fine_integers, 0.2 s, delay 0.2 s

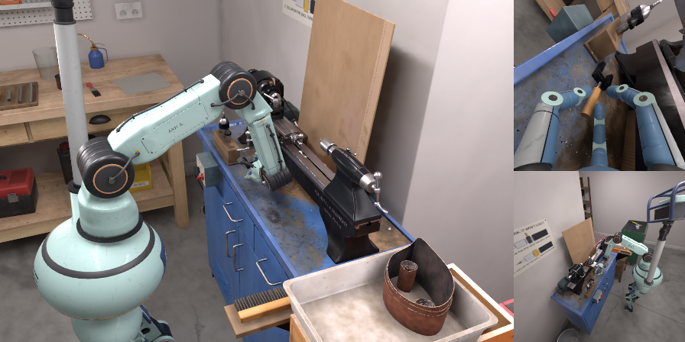R 497 275 894, 10 91 -40, 89 10 45, 26, tips 0 -21 147, 18 10 147, -18 11 147. Base. Camera -34 -1054 1755, 32 79 -52, 93 -37 0
49678,27488,89449,-12553,-19052,-13270,2587,0,-2132,14673,1789,1046,14675,-1789,1052,14677,0,0,0

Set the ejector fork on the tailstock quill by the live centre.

50820,30806,88778,-12554,-19055,-13274,2582,0,-2155,14619,1866,1040,14644,-1867,1050,14646,-1,-4,1
